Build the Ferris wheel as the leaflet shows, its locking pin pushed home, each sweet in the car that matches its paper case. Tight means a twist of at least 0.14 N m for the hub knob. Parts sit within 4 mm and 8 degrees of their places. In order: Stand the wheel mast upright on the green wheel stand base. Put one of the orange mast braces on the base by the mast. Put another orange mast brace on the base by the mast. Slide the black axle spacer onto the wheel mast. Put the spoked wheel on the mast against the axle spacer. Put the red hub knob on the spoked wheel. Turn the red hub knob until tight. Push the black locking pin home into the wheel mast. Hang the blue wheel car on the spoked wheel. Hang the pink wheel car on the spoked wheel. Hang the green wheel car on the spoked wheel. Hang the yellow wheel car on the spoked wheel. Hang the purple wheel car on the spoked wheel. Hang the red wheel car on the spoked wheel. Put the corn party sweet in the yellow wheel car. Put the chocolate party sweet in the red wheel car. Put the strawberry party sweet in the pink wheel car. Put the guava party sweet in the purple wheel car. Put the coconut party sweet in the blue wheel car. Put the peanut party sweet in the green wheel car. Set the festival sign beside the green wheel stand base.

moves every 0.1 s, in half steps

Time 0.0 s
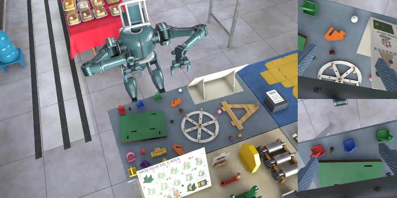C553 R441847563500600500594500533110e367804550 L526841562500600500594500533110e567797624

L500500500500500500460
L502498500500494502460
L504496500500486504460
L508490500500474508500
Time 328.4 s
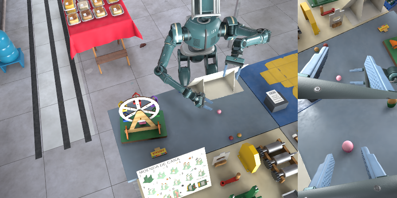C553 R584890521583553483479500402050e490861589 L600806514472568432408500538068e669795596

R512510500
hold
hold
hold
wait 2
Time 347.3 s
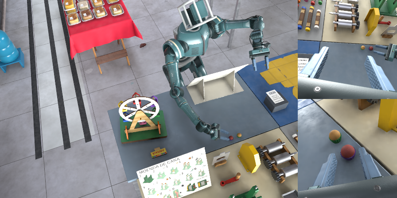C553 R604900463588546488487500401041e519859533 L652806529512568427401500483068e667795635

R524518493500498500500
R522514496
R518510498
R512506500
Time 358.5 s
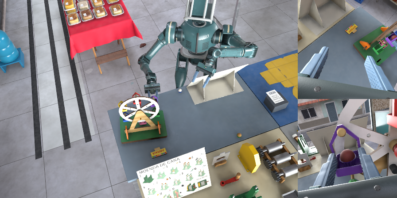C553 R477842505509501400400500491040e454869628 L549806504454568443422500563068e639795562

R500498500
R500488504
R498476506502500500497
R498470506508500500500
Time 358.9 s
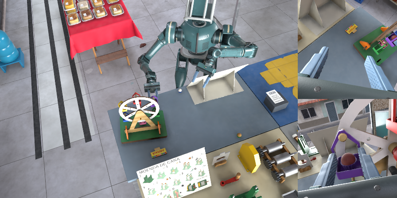C553 R476839505509502400400501491037e454868628 L549806504454568443422500563068e639795562

R498470504514500500496
R498474502516500500500
R498484498514500500497
R500492494510500500500
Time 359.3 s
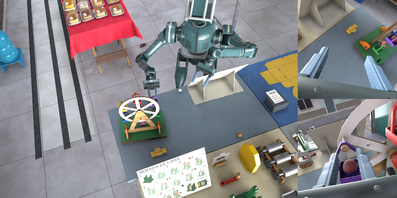C553 R476835505510513401400502491032e450862625 L549806504454568443422500563068e639795562

R500498490504500500497
R502500490
R502502490500500500497
hold
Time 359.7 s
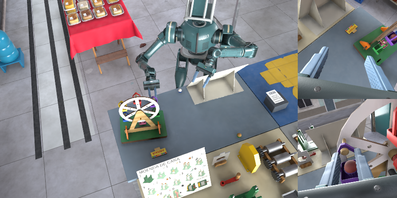C553 R477834503510514401400502490027e451861623 L549806504454568443422500563068e639795562

R500500498500500500497
hold
hold
hold
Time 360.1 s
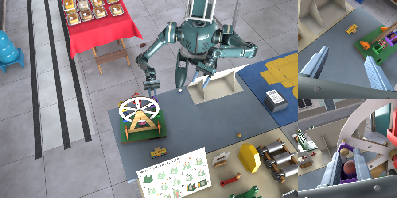C553 R477834503510514401400502490024e451861623 L549806504454568443422500563068e639795562

R498500514
R497500528500500500527
R499506546502498502500
R505512558502492502500
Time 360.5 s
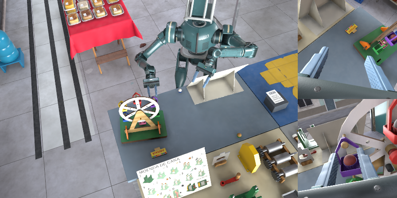C553 R476835510511514402401501489040e449861627 L549806504454568443422500563068e639795562

R519532566504480504500
R535552569506466506500
R545562567508460506500
R545564565508458506500
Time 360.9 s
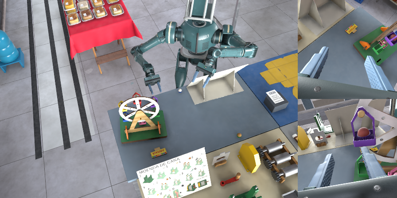C553 R483845524532519407406498467051e440855643 L549806504454568443422500563068e639795562

R543562563506460506500
R537560561506462506500e485472542
R537558559508464506500e505518532
R541562563508460506500e513538530
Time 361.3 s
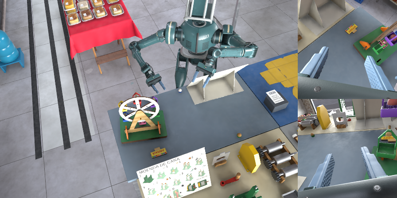C553 R491858537554525420418497443051e437849652 L549806504454568443422500563068e639795562

R550572575508452508500e515540528
R554580587508446508500
R556584593508444508500
R554586595508444508500
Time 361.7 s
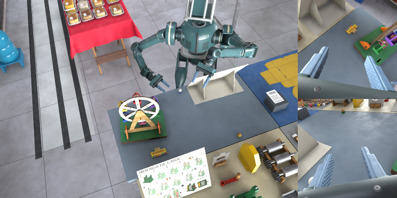C553 R502874555578532446444496417051e440857658 L549806504454568443422500563068e639796562

R552584593510444510500
R548580589510448510500
R540568577508454508500
R529556563506464506500
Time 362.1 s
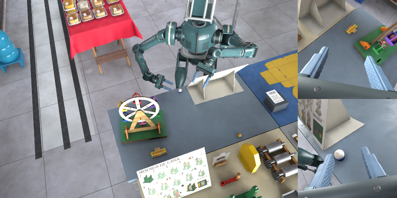C553 R511890572589539478476499403051e442862658 L549806504454568443422500563068e639796562

R519536542504476504500
R513524526504484502500
R506510512502492502500
hold
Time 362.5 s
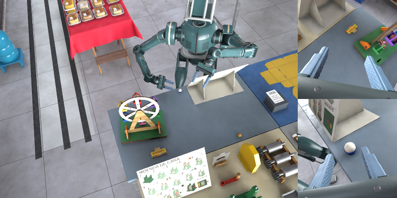C553 R513894577591541487486500401051e444864657 L549806504454568443422500563068e639796562

hold
hold
R512510496500500500497
R524520493500502500500
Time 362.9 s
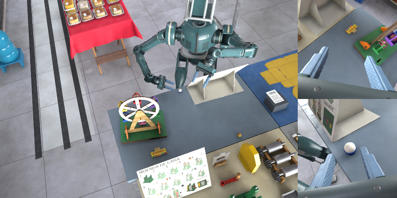C553 R515895576590541488486500401048e444864656 L549806504454568443422500563068e639796562

R538532491500504500497
R546536491
R544532491500502500497
R536522493
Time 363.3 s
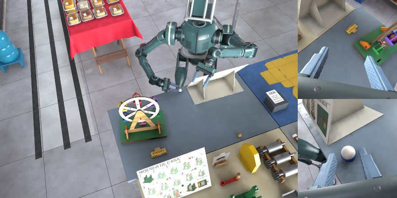C553 R524902575590541486484500401042e448870654 L549806504454568443422500563068e639796562

R528514493
R524512495
R514506498
hold
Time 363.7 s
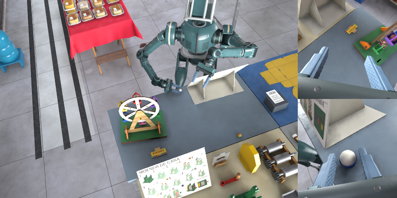C553 R528904574590541486484500401042e450873652 L549806504454568443422500563068e639796562

R500500500
R500500500498500500497
R500500500498500500496
hold
R500500500500500500497
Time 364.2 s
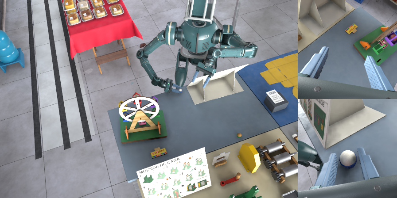C553 R528904574590541485484500401038e450873652 L549806504454568443422500563068e639796562

hold
R500500500500500500497
hold
R500500500500500500497
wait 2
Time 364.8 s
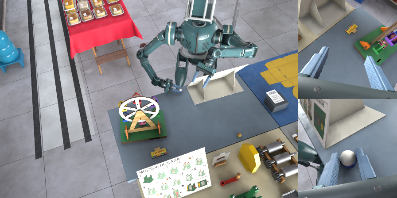C553 R528904574590541485484500401032e450873652 L549806504454568443422500563068e639796562

R500500500500500500496
R500500500500500500509
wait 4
R500486500
R496472498
R486454490500506498500
R472446481498510498500
